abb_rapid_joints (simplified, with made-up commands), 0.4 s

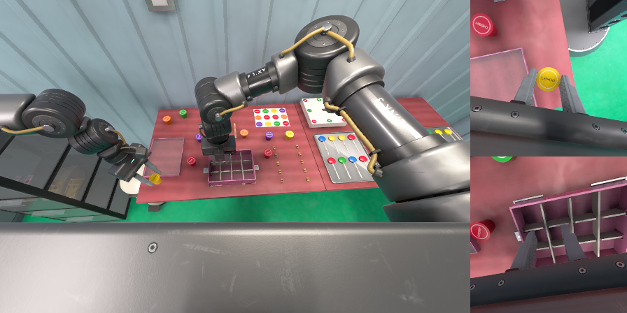R joints 96 -10 -110 97 -68 1 11, 420 57 62, 3 2 -100, 10 -100 -2, 39. L joints 99 62 -115 135 -59 4 -131, 334 286 85, -13 -32 -94, -93 37 0, 36. Torso joints 719. Base. Head 0 60. Camera 116 1 598, 51 0 -86, 0 -100 0
T_ROB_R: MoveAbsJ [95.5,-9.7,-109.8,96.9,-68.2,0.9,10.8], v10, fine, tool0;
T_ROB_R: g_MoveTo 39.1;
T_ROB_L: MoveAbsJ [98.6,61.6,-115.5,134.9,-59.2,3.6,-131.2], v10, fine, tool0;
T_ROB_L: g_MoveTo 36.1;
Set_torso [718.8];
Set_base [0.0,0.0,0.0];
Set_head [0.0,59.7];

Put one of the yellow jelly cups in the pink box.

T_ROB_R: MoveAbsJ [98.6,-3.5,-113.9,90.8,-58.7,-2.6,-10.3], v300, fine, tool0;
T_ROB_R: g_MoveTo 44.7;
T_ROB_L: MoveAbsJ [99.5,44.9,-113.6,139.7,-54.8,-15.5,-71.2], v300, fine, tool0;
T_ROB_L: g_MoveTo 34.8;
